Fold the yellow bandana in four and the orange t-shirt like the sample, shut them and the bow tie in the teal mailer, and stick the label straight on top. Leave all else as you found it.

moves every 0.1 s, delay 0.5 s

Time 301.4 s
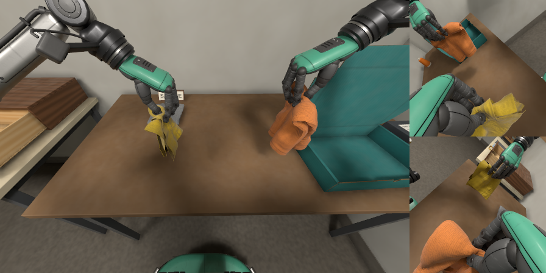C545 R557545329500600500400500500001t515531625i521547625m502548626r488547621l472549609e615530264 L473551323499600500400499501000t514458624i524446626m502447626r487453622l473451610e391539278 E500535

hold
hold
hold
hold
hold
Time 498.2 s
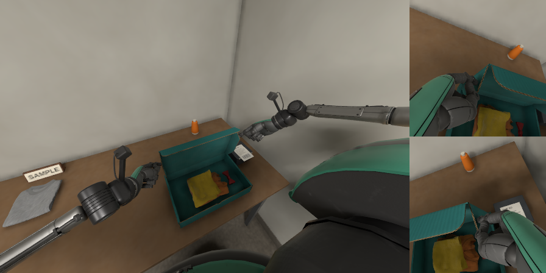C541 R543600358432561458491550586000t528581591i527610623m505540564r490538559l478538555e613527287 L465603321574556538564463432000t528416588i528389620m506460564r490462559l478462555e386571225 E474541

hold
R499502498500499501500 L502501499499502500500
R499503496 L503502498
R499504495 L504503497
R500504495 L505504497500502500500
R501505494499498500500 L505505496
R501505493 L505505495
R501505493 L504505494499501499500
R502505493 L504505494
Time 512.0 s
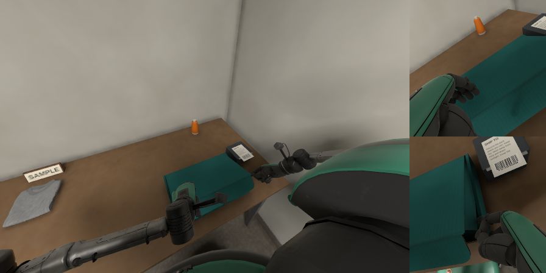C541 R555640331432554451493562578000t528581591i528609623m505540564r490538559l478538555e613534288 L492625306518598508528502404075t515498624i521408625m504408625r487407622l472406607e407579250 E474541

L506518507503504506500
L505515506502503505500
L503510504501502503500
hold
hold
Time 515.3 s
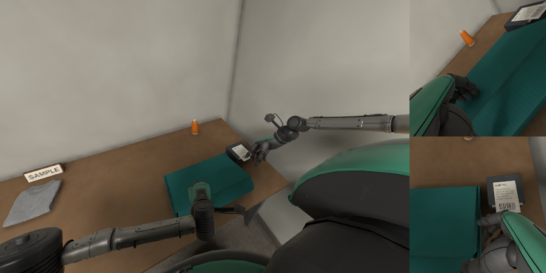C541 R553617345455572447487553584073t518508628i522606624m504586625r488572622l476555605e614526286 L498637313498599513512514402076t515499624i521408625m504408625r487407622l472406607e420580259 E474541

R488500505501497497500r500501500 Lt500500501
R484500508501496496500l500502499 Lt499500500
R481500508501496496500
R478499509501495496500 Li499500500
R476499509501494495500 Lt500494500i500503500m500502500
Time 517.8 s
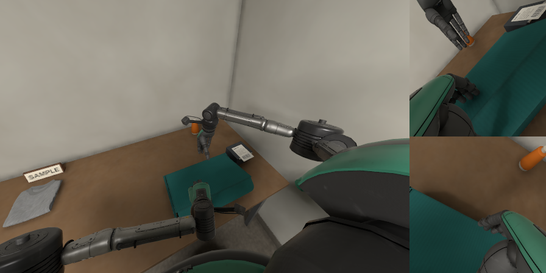C541 R496622360509584447469553579096t515488623i521606624m504606625r488607621l473603603e571561320 L499637313498599513512514402074t515497624i521408626m504408625r487407622l472406607e420580259 E474541

R485516497501497498500
R489517497501498498500
R493520497
R495521497
R497521498
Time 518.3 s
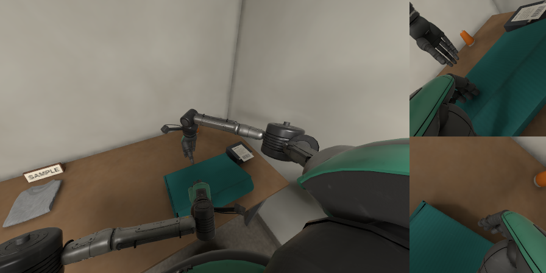C541 R479630360518585450466553577096t515488623i521606624m504606625r488607621l473603603e552565322 L499637313498599513512514402074t515497624i521408626m504408625r487407622l472406607e420580259 E474541

R497521499
R498519499e494504498
R499515499e496502499
R500508500
hold
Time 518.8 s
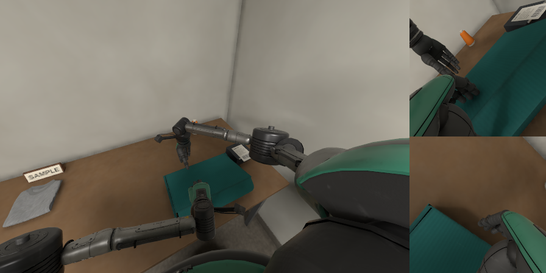C541 R474639358523585452465553577096t515488623i521606624m504606625r488607621l473603603e544568321 L499637313498599513512514402074t515497624i521408626m504408625r487407622l472406607e420580259 E474541

hold
hold
R501500498
R502500496
R503500494
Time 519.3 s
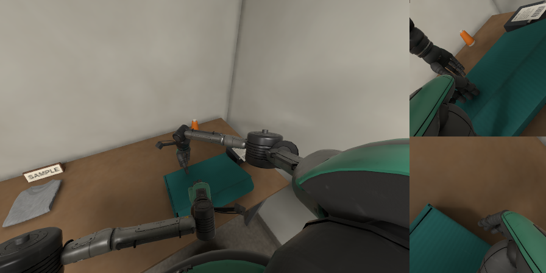C541 R473647358523585452465553577096t515488623i521606624m504606625r488607621l473603603e541570320 L499637313498599513512514402074t515497624i521408626m504408625r487407622l472406607e420580259 E474541

R503500493
R504501493500499501500
R504501493
R504500494
R502500495
hold
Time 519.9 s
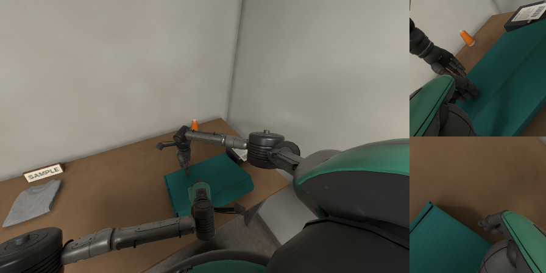C541 R473648357522585452465553577096t515488623i521606624m504606625r488607621l473603603e543570320 L499637313498599513512514402074t515497624i521408626m504408625r487407622l472406607e420580259 E474541

R500500499
hold
hold
L500500500501500500500
L500501500
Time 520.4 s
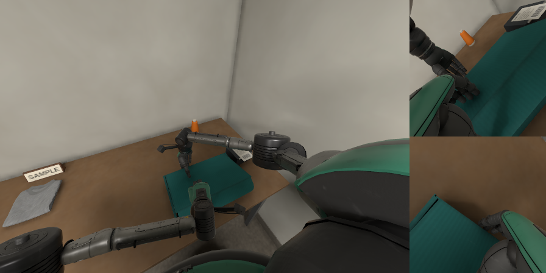C541 R475648353522585452464553577096t515488623i521606624m504606625r488607621l473603603e547571319 L498637313498599513512514402074t515497624i521408626m504408625r487407622l472406607e420580259 E474541

Rm499499500 L500501500501500500500
L500501501501500500500
L499502501502500500500
L499502502
Rm500499500 L499502502502500500500
L499502503502500500500
L499502503502500501500
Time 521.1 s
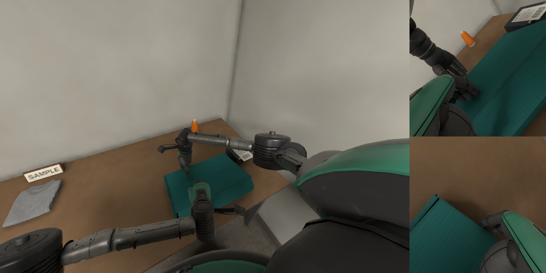C541 R475648353522585452464553577096t515488623i521606624m504607625r488607621l473603603e547571319 L499637313498599515512515402075t515498624i521408626m504408625r487407622l472406607e420580259 E474541

L498503503502500501500t500497500i500501499m500503500r500508500l500508502
L498503503502500500500t500496500l500508502
Rm501499500 L498504504502500500500i500501500m500503500l500506501
L497504504502500500500l500500499
L497504505
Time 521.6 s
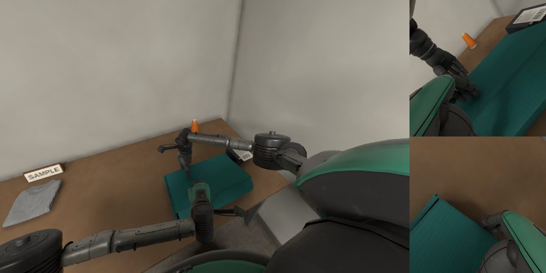C541 R475648353522585452464553577096t515488623i521606624m504607625r488607621l473603603e547571319 L498637314498598518512518402076t515499624i521409626m504408625r487407622l472406607e420580259 E474541

Rm500498501 L497504505502500501500
L497504506
Rm500497501 L497503506
Ri500498501 L496503506
Rm500496501 L496503506501500500500
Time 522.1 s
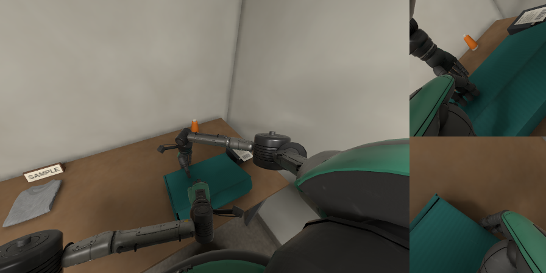C541 R475648353522585452464553577096t515488623i521606624m504607625r488607621l473603603e547571320 L498639316498598521512521403075t515501624i521410625m504411625r488415622l473417611e420581259 E474541

Ri500497501 L496503506
Rm500495501 L496503506500500500500e499497503
L496503506e500496503
Ri500496501 L496503507
Rm500494501
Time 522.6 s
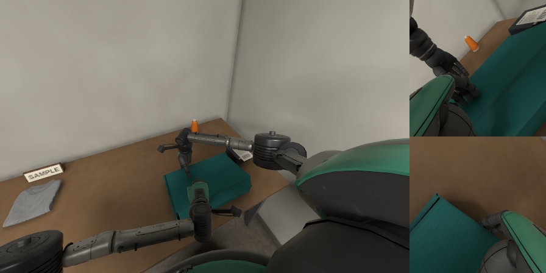C541 R475648354522585453464552577096t515488623i521607624m504608625r488607621l473603603e547571320 L497640318497597522511523403076t516501624i521410626m504411625r488415622l474417611e420581259 E474541

Ri500495502 L497502505
Ri500495502m500493501
hold
Ri500494502m500492501
Ri500494502
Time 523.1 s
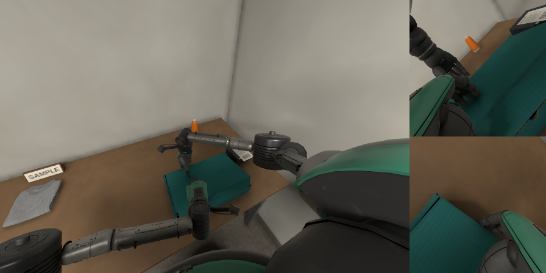C541 R475648354522585453463552577096t515488623i521608623m504609625r488608621l473603603e547571320 L496641320498597523511523403077t517502624i521410626m504411625r488415622l474417611e419580259 E474541

Ri500494502m500492501
Ri500494502
Rm500492501
hold
Ri500493502m500491501
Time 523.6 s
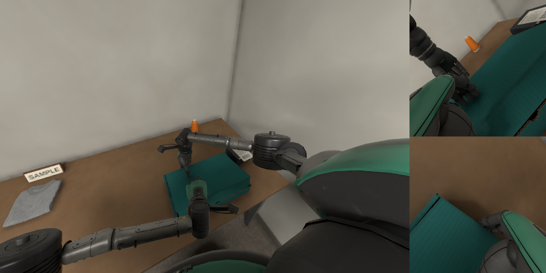C541 R475648354522585453463552577096t515488623i521607624m504608625r488608621l473603603e547571319 L496641320498597523511523403077t517503624i521410626m504411625r488415622l474417611e420580259 E474541

hold
L497501504
Rm500491502 L497501505
Ri500493502 L496501506
L496501507
hold
Rm500490501
Ri500492502 L498501503
Ri500491502 L498501503501500501500
Ri500490502 L498502503502500501500
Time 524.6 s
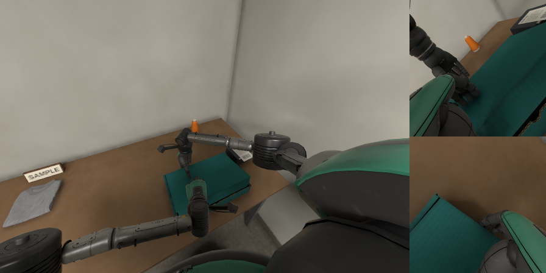C541 R475648354522585453463552577096t515488623i521606624m504607625r488607621l473603603e547571319 L495641321498597523511523403077t518503624i521410626m504411625r488415622l474417611e419580259 E474541

Ri499489503 L498503502
Ri499486503 L498504502502499501500
L498504502
Ri500487503 L498504502502500502500
Ri500487503 L498504502
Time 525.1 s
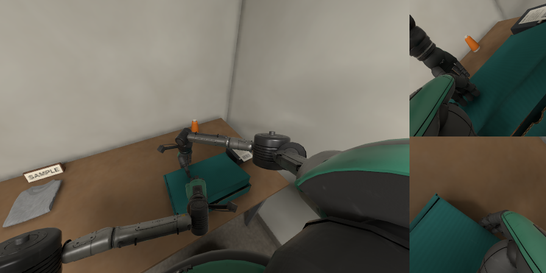C541 R475648354522585453463552577096t515488623i521605624m504606625r488607621l473603603e547571319 L495641322497597523511523403077t518503624i521410626m504411625r488415622l474417611e420580259 E474541

Ri500488503m500493501
L498502502
Rm500494501
hold
Ri499488503
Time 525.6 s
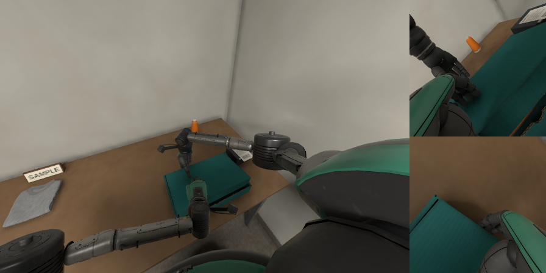C541 R475648354522585453463552577096t515488623i521603624m504605625r488607621l473603603e547571319 L495643321496597525511526404077t518503624i521410626m504411625r488415622l474417611e420581259 E474541

Rm500495501
hold
hold
Rm500495501
hold
hold
Rm500496501
hold
hold
hold
Rm500496500
hold
hold
hold
Rm500497500
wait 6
Rm500497501
hold
Rm500498501
hold
hold
L498502502501500501500
L498503502502500501500
L498503502502500501500
L498504502502500501500
Rm500497500 L498504501502500501500
Ri500487503 L498504501502500501500
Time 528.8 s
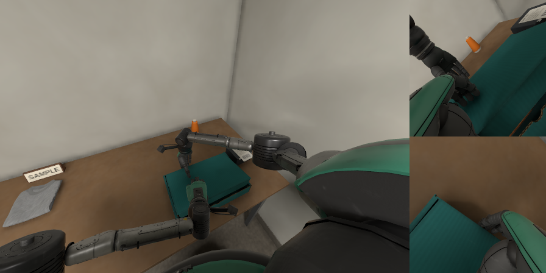C541 R475648354522585453463552577096t515488623i521604625m504606626r488607621l473603603e547571319 L495643321496597526511526404077t518503624i521410626m504411625r488415622l474417611e421581259 E474541

L498504501502500501500
L499504500502500502500
Rm499498500
hold
hold
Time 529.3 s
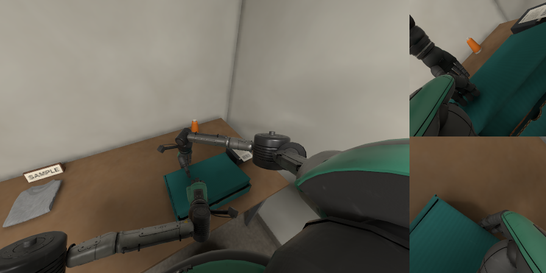C541 R475648354522585453463552577096t515488623i521604625m504606626r488607621l473603603e547571319 L495645321495596528510529405077t518503624i521410626m504411625r488415622l474417611e421582258 E474541

hold
Rm500499500
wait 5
Ri499488503m501499501 L499501500500500500500t497494501
L499502499499500499500t497498501i500496501m500496501r500495501l499494498
L499502497498500499500t497505501i500493501m500489501r500489500l499486495
L499502497497500499500t497508500i500487499m500486500r500480500l498480492
Ri499489502m500501500 L499502497497500500500t496505499i500490498m500488499r500483499
Ri499492501 L500501497498500500500t496502499i500493498m500493499
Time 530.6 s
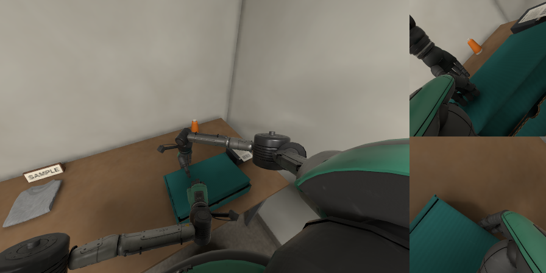C541 R475648354522585453463552577096t515488623i521604625m504606625r488607621l473603603e547571319 L495646321494595530510531405077t518502624i521410626m504410625r488415622l474417611e422583258 E474541

Ri499494501 L500501497498500500500l499494497
L500500497497500499500t497499500e499498502
L500500497497500499500l500496498e498497503
Ri500498500 L501499497498500500500t498498500
Ri500499500
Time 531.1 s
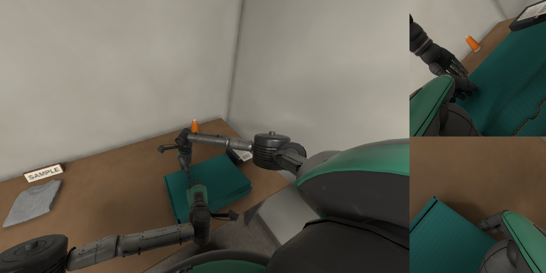C541 R475648353522585452463552577096t515488623i521599626m505605626r488607621l473603603e547571319 L495647319495596527511527404096t517513623i521397625m504397626r487397622l473402606e421583257 E474541

L501499499499501500500t500499500
Ri501501500 Lt502500500
hold
Ri501504499
Ri500508498
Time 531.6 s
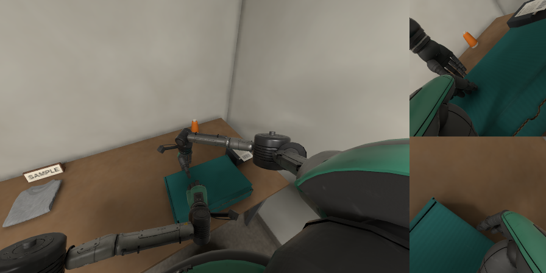C541 R475648353522585452464553577096t515488623i520595627m505606626r488607621l473603603e547571319 L495647317496597523511523403096t514513622i521396625m504394625r487394621l472396602e421582258 E474541

Ri500509498
L500500499
L500500499499500500500
L501501498498500500500
L501501499497500499500
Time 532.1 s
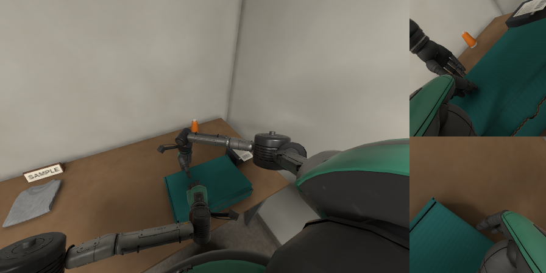C541 R475648353522585452464553577096t515488623i521598626m505606626r488607621l473603603e547571319 L496647317496598522511522403096t515512622i521396625m504394625r487394621l472396602e421582258 E474541

L501501498497500499500
L501502498497500499500i501499500
L501503498496500500500
L501505499496500500500
L501506499496500500500
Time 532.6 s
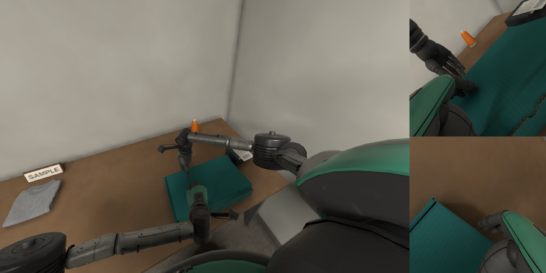C541 R475648353522585452464553577096t515488623i521605624m505606626r488607621l473603603e547571319 L496647317496598520511520403096t515512622i521395624m504394625r487394621l472396602e421582258 E474541

L501507499496500499500i501502501m501503502
L501506499
hold
Lm501504501
Li499500500
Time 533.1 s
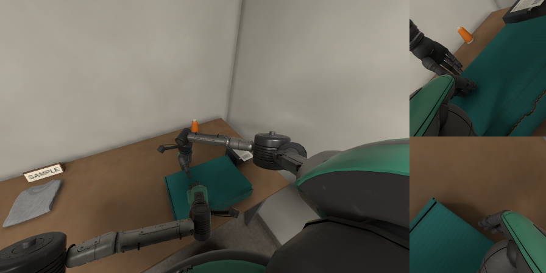C541 R475648353522585452464553577096t515488623i521605624m505606626r488607621l473603603e547571319 L496647316497599516511516402096t515512622i521393624m504392624r487394621l472396602e421582258 E474541

hold
hold
Lm502505500
hold
hold
hold
Lm501505501
hold
hold
Lm501506502
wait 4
Lm501506501
hold
hold
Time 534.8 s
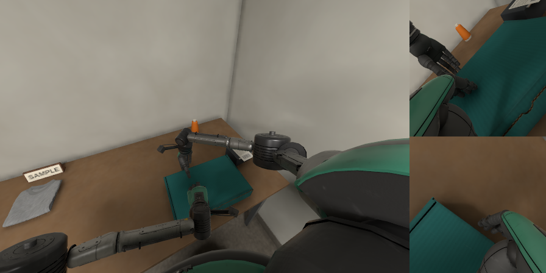C541 R475648353522585452464553577096t515488623i521605624m505606626r488607621l473603603e547571319 L496649316497599514511514402096t515512622i521394624m504393625r487394621l472396602e422582258 E474541

hold
Lm501506501
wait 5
Lm501507501
L500502499498500500500
hold
L501503499497500500500
hold
L500502499497501500500m500506501
L500502499
L500502499497500499500
hold
L500503498497500500500
L500503498497501500500
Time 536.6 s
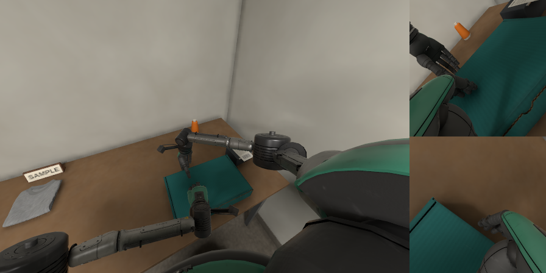C541 R475648353522585452464553577096t515488623i521605624m505606626r488607621l473603603e547571319 L496649316497599512512512401096t515512622i521394624m504394625r487394621l472396602e422582258 E474541

L500503499
L500503499497500499500
hold
L501502499497500500500
L500502499497500500500m500505501
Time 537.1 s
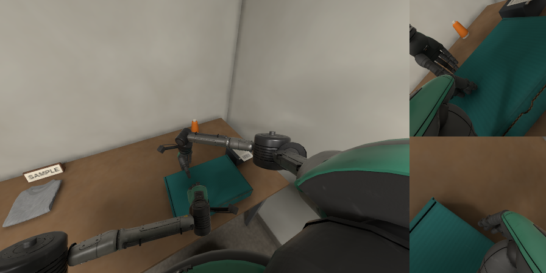C541 R475648353522585452464553577096t515488623i521605624m505606626r488607621l473603603e547571319 L496649316497600509511509401096t515512622i521394624m504394625r487394621l472396602e422582258 E474541

L500503499497500500500
L500503499497500499500
L500502499497500499500
L500502499497500500500
L500503499497500500500
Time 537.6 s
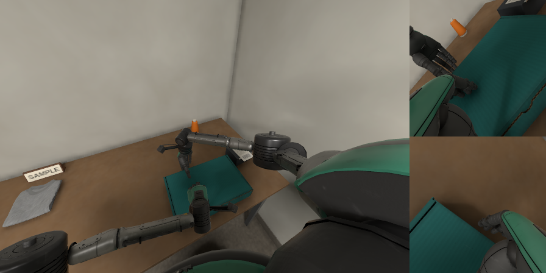C541 R475648353522585452464553577096t515488623i521605624m505606626r488607621l473603603e547571319 L496649316498600507511507401096t515512622i521394624m504394625r487394621l472396602e422582258 E474541

L500503499497500500500
L500503499497500499500
L500503499497500500500m500504501
L500504499497500500500
L500503499497500500500
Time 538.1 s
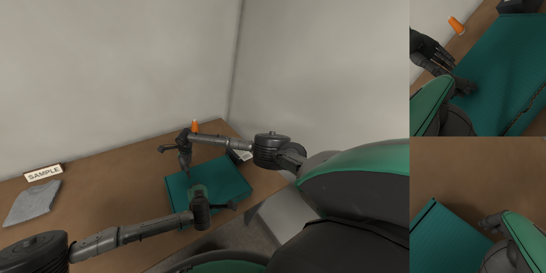C541 R475648353522585452464553577096t515488623i521605624m505606626r488607621l473603603e547571319 L496649316498600504511504401096t515512622i521394624m504394625r487394621l472396602e422582259 E474541

L499503499496500499500
L499503499
L499504499497500500500m501504501
L499504499497500500500
L500504499
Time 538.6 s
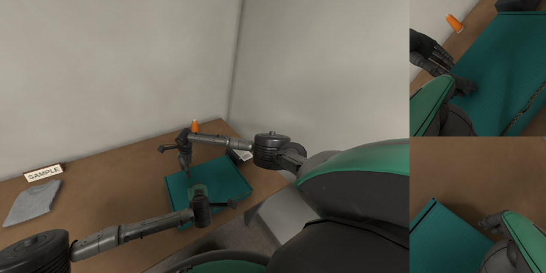C541 R475648353522585452464553577096t515488623i521605624m505606626r488607621l473603603e547571319 L496650316498600501511501401096t515512622i521394624m504394625r487394621l472396602e422582259 E474541

L500503499497500500500
L500504499497500500500
Lm501504502
L499504499497500499500
hold
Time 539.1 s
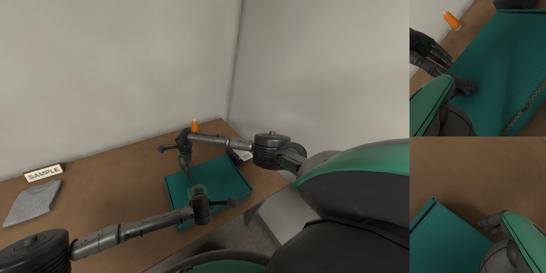C541 R475648353522585452464553577096t515488623i521605624m505606626r488607621l473603603e547571319 L496650316499600498511498401096t515512622i521394624m504394625r487394621l472396602e422581259 E474541

hold
Lm501503501
hold
hold
L500505498m501502501
